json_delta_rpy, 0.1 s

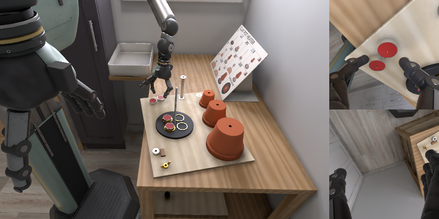R 375 -278 410, 0 0 -100, 0 100 0, 126, tips 0 -75 145, 23 74 147, 0 74 147, -23 74 147. L 321 355 56, -6 -21 -98, 96 -29 0, 50, tips 0 35 145, 23 -102 129, 0 -33 147, -23 -102 129. Base. Camera 587 -430 642, -22 73 -64, 95 30 1

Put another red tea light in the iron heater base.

{"left": {"position": {"x": 0.8, "y": 0.5, "z": -0.9}}}
